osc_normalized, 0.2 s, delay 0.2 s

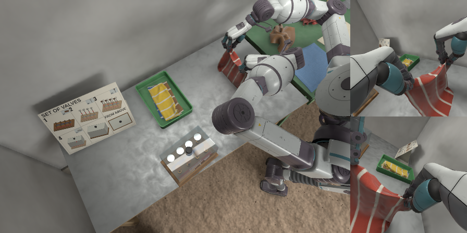R 678 -285 227, 16 16 -97, 72 66 22, 0, tips 20 46 153, 31 62 155, 5 61 154. L 555 -163 258, 33 -16 -93, -89 -38 -25, 0, tips 20 -50 153, 30 -59 154, 5 -61 155. Base. Camera 519 630 1268, 23 -36 -91, -91 -42 -6

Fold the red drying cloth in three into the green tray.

[-0.005, -0.012, 0.015, 0.000, 0.000, -0.014, 1.00, 0.000, 0.000, 0.000, 0.000, 0.000, 0.000, 0.000, 0.000, 0.000, 0.005, -0.012, 0.019, 0.000, 0.000, 0.000, 1.00, 0.000, 0.000, 0.000, 0.000, 0.000, 0.000, 0.000, 0.000, 0.000, 0.000, 0.000, 0.000]
